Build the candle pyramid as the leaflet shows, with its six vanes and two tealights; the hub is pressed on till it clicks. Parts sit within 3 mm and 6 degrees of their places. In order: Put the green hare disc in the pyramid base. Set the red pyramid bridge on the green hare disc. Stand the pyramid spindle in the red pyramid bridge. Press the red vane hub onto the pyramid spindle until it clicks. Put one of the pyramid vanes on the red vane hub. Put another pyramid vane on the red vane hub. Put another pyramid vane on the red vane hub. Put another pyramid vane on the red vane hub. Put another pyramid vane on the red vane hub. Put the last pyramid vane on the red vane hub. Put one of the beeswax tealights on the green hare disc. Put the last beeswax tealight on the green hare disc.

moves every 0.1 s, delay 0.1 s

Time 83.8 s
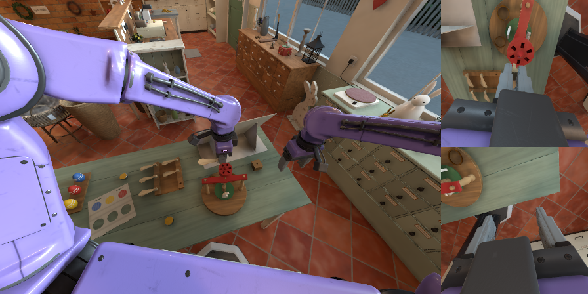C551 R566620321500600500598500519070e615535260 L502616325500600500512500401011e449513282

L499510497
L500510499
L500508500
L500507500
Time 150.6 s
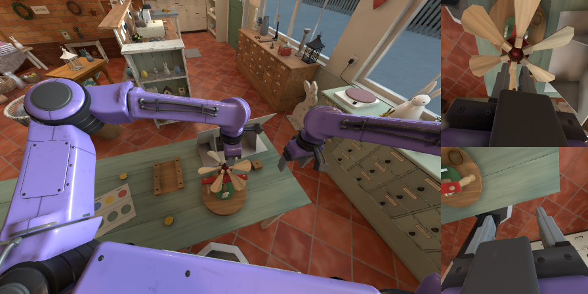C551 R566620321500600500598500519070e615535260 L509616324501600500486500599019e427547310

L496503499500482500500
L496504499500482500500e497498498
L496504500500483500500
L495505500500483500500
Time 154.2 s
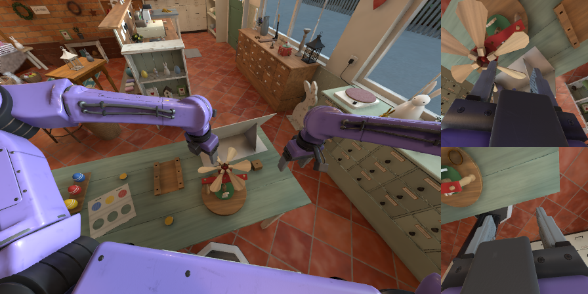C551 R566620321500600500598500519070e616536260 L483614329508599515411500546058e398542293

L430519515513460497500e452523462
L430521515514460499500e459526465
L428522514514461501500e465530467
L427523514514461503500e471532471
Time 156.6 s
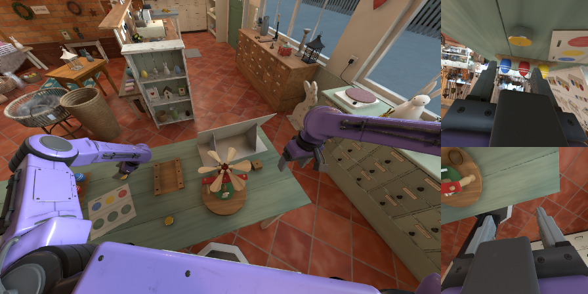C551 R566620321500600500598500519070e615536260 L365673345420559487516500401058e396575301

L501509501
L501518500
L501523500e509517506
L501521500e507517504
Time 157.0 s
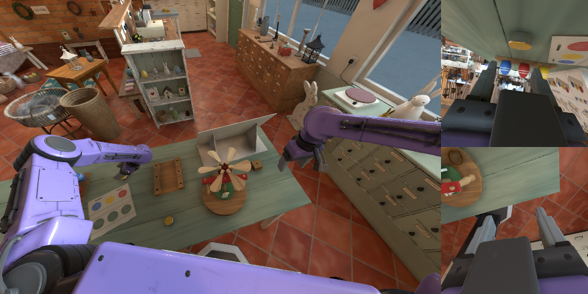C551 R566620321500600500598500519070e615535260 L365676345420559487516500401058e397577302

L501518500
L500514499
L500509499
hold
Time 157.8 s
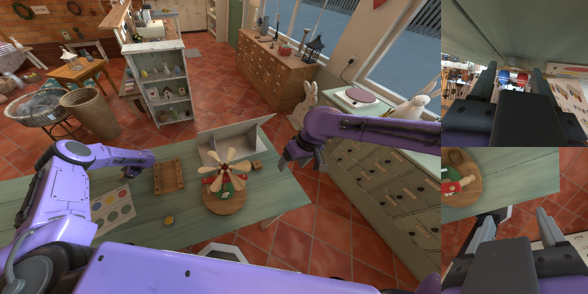C551 R566620321500600500598500519070e615536260 L365684345420559487516500401056e400583304

hold
hold
L500499500500500500494
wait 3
L502489500500498500500
L507477499500494500500
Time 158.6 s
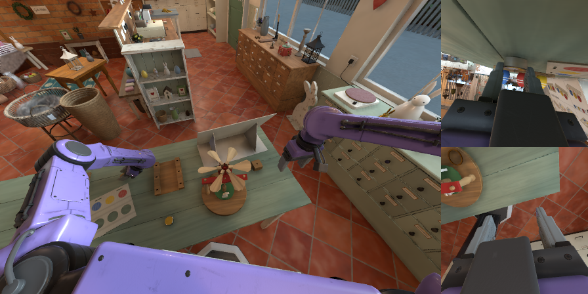C551 R566620321500600500598500519070e615535260 L366683345420559487516500401036e400583304

L521470496500483500500
L536471493500472500500e514494510
L548475491500463500500
L554479491499459500500
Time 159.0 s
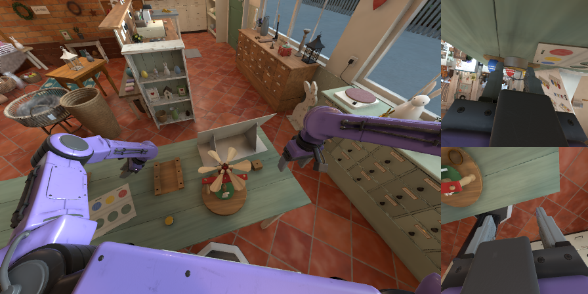C551 R566620321500600500598500519070e615535260 L374674344425559470538501407036e401579305

L558483491499457500500
L560485492499456500500
L560486493499456500500
L560487494500456500500
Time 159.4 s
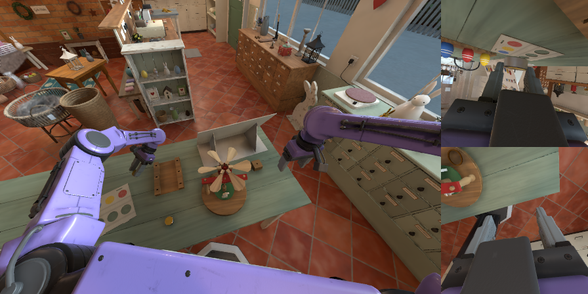C551 R566620321500600500598500519070e615535260 L394667340450559436579501439036e412581311

L561488494500457499500e514509505
L562489495500457499500e505506502
L561490496499457499500
L561491498499456500500
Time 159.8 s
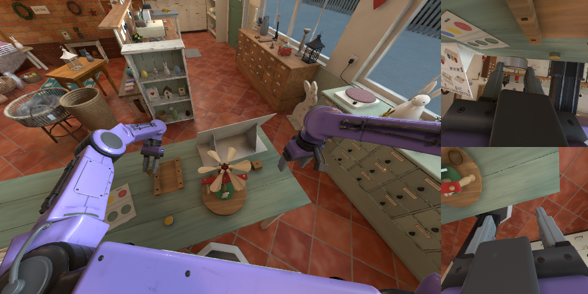C551 R566620321500600500598500519070e615536260 L416663338490559420599500487036e418583313

L561491499500456500500
L561492500500456499500
L560493502500456499500
L560494503500456499500
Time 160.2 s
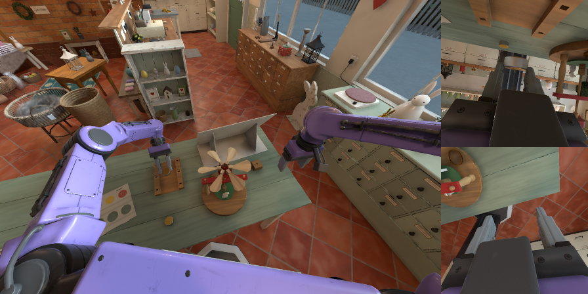C551 R566620321500600500598500519070e615536260 L440660338537559428589500546036e412577311

L559495504500455499500e467479483
L558497505500455499500e467482481
L557500506500456500500e470484480
L554505506500458500500
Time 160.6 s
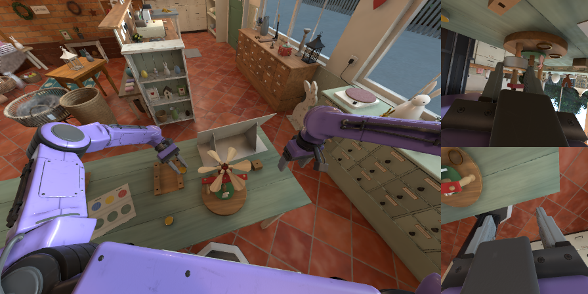C551 R566620321500600500598500519070e615535260 L459659340566559453558500581036e404571307

L545520505500466500500
L535535503501475500500
L530537500501486500500
L527529497
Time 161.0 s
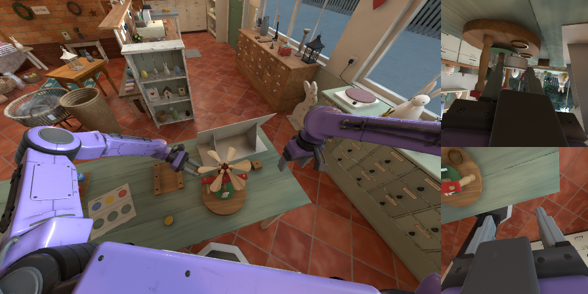C551 R566620321500600500598500519070e615535260 L476668341579559482522500598036e400574305

L519517496500498500500
hold
L503502499
hold
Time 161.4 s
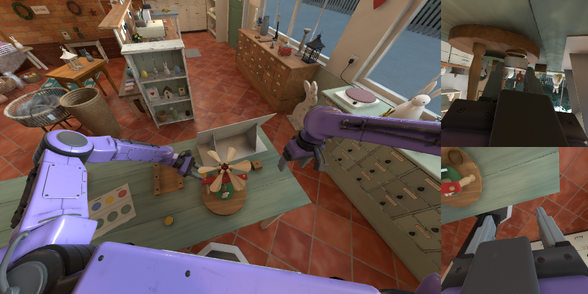C551 R566620321500600500598500519070e615535260 L481672340579559484520500598036e403576306

L500500500
L501500500
L509500499500500498500
L519501497499500495500
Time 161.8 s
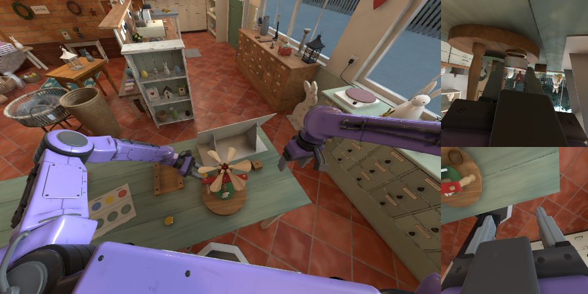C551 R566620321500600500598500519070e615535260 L481672340579559484520500598036e403577306

L525502495499500494500
L525502495499500494500
L521502496499500495500
L515503497499500496500
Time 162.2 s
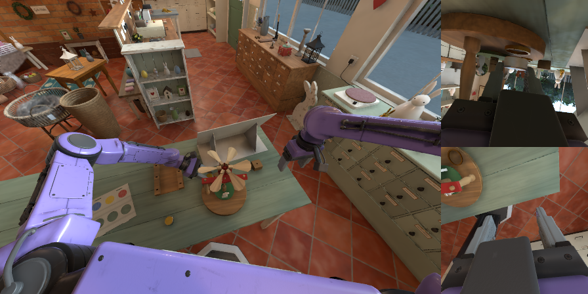C551 R566620321500600500598500519070e615535260 L490673339583553483520500598036e405580308

L509505499
L504508499
L501508500500499499500
L499507500
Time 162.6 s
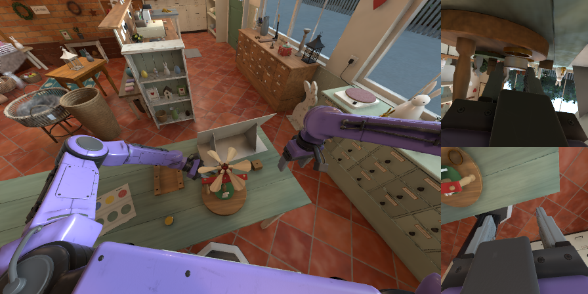C551 R566620321500600500598500519070e615535260 L493675338584550482520500598036e408584308

L498504500
L496503501
L497503500501500502500
L499503500501500504500
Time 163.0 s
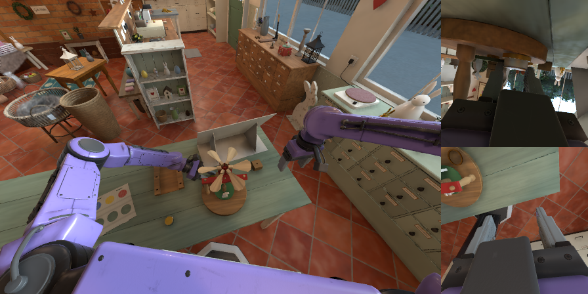C551 R566620321500600500598500519070e615535260 L492677338585550483520500598036e408586308

L501503500501500508500
L502503500501500509500
L502502500501501507500
hold
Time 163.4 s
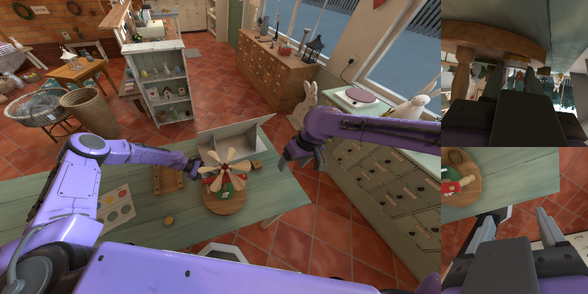C551 R566620321500600500598500519070e615535260 L493678338580558484520500598036e410581310

hold
L500500500500500500500
hold
L500500499500500500516
hold
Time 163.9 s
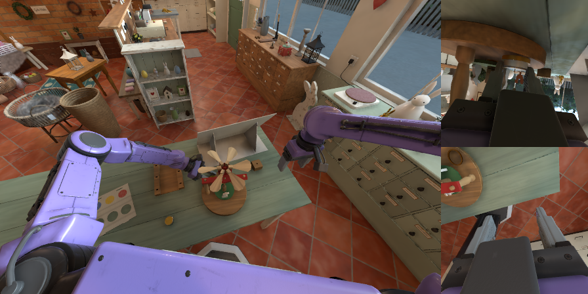C551 R566620321500600500598500519070e615535260 L493678338579559484520500598036e410581310

hold
hold
L499499501
L492492502
L483485504
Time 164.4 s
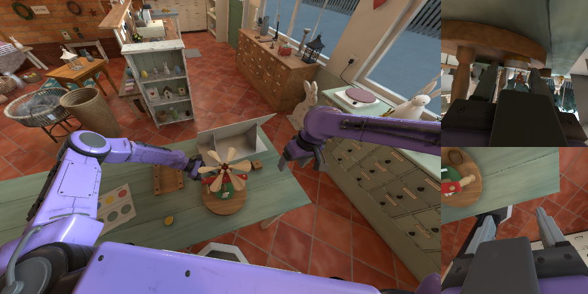C551 R566620321500600500598500519070e615535260 L493678338579559483520500598052e410581310

L472483506
L467488506
L474494505500500500500
hold
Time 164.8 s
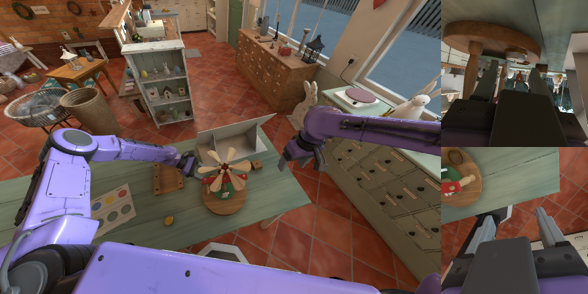C551 R566620321500600500598500519070e615535260 L483673340579559484520500598052e405577308

hold
L500500500
hold
R500498500 L498499500
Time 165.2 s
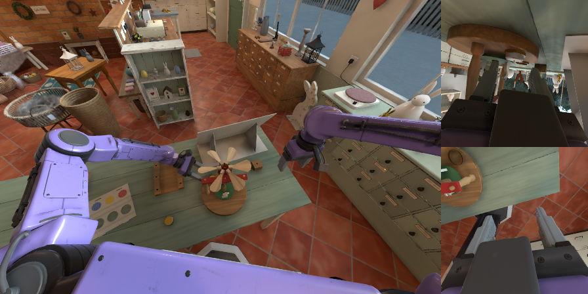C551 R566620321500600500598500519070e615535260 L481672341579559484520500598052e403576307

R500489500 L488492502
R500481500 L477483505
R500483500 L471473510e483483488
R499491499 L471469516e485485489
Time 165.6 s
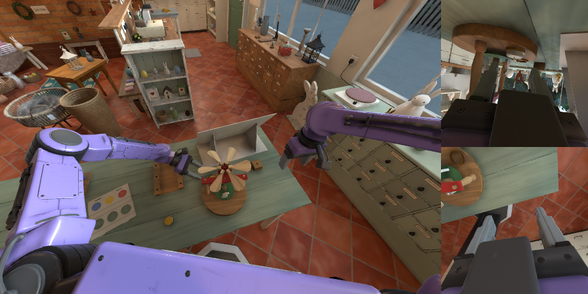C551 R566616321500600500598500519070e615534258 L476669342579559484520500598052e401574305

L467475524
L462485530
L464498529
L472505523
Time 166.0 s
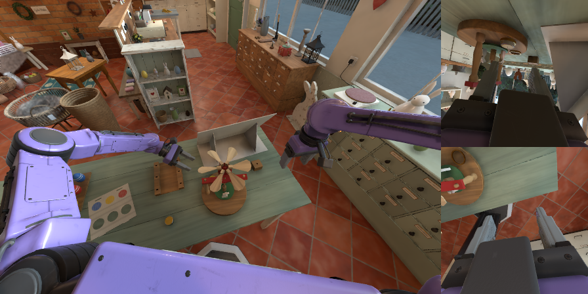C551 R566615321500600500598500519070e615534258 L462661352579559484520500598052e397571303

L484506513
hold
hold
hold
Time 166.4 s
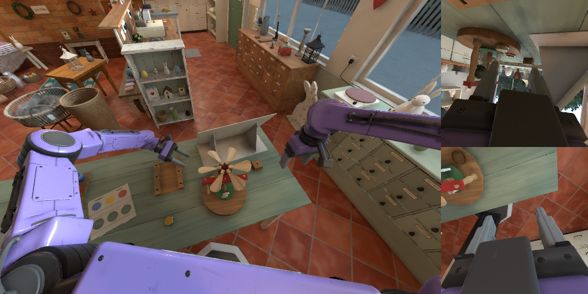C551 R566615321500600500598500519070e615534258 L458662355579559484520500598052e399574304

hold
R500500500 B500500501
B497500508
B493500521
L499500499 B488500536
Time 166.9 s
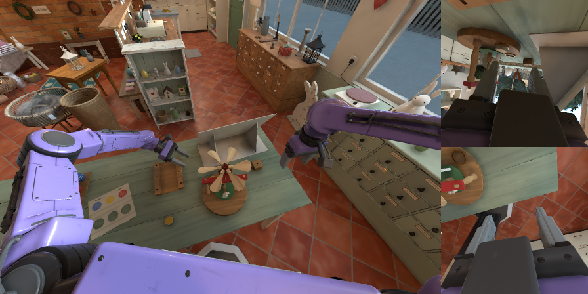C551 R566615321500600500598500519070e615534258 L458662355579559484520500598052e399574303

L497499498 B484499549
R497499499 B480499561
B478499569
L499500499 B476498574
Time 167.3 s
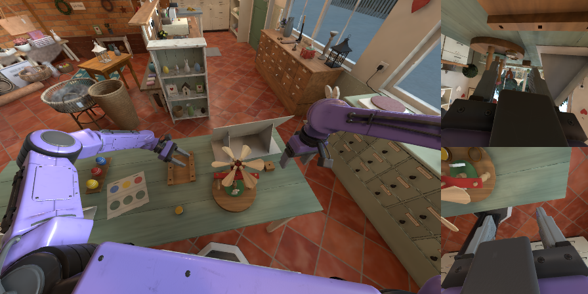C551 R566615321500600500598500519070e614533260 L457662355579559484520500598052e396574299

B475498576
B475498574
R500499499 B477498568
B480499561
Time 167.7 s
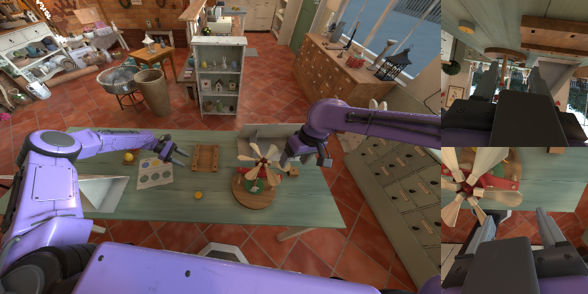C551 R566615322500600500598500519070e615533258 L457662355579559484520500598052e399574303

B484499550
L502500501 B488499537
R502501501 B492500523
L502500501
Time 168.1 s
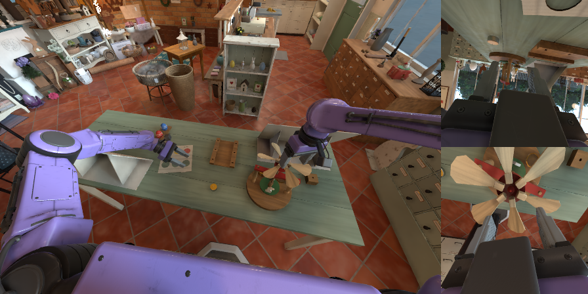C551 R566615322500600500598500519070e615533259 L457662355579559484520500598052e399574304

R502501500 L503500501
R502501500
hold
hold
